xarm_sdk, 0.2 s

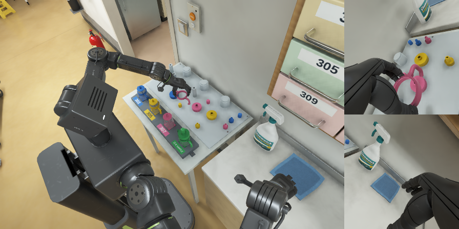R 376 -426 314, 0 0 -100, 100 0 0, 81, tips 13 -10 103, 18 89 104, 3 90 105, -11 90 102, -24 88 86. L 494 194 145, 1 0 -100, -81 58 -1, 52, tips 13 -7 105, 20 -72 105, 5 -72 105, -8 -34 48, -18 -34 43. Base. Camera 101 -452 1009, 26 54 -80, 79 -60 -15
right.set_servo_cartesian([376.1, -426.0, 313.6, -179.8, -0.1, 90.0])
right.set_gripper_position(850)
right.move_thumb(12.5, -10.3, 103.3)
right.move_index(17.8, 89.0, 104.3)
right.move_middle(3.3, 89.6, 105.3)
right.move_ring(-10.6, 89.9, 102.2)
right.move_little(-23.7, 87.8, 85.8)
left.set_servo_cartesian([493.6, 193.9, 145.2, -179.7, 0.5, -125.7])
left.set_gripper_position(553)
left.move_thumb(13.1, -6.7, 104.7)
left.move_index(20.0, -71.7, 105.2)
left.move_middle(5.1, -71.9, 105.3)
left.move_ring(-8.2, -34.3, 48.3)
left.move_little(-17.9, -34.1, 43.0)
base.move(0.0, 0.0, 0.0)

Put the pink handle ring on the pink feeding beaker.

right.set_servo_cartesian([376.1, -426.1, 313.5, -179.9, 0.0, 90.0])
left.set_servo_cartesian([426.6, 176.3, 145.8, -180.2, -0.1, -128.2])
left.set_gripper_position(401)
left.move_thumb(14.5, -30.2, 101.5)
left.move_index(18.9, -59.9, 104.4)
left.move_middle(5.1, -59.5, 103.2)
left.move_ring(-8.3, -34.5, 48.2)
left.move_little(-17.6, -34.1, 42.7)
base.move(0.0, 0.2, 0.0)
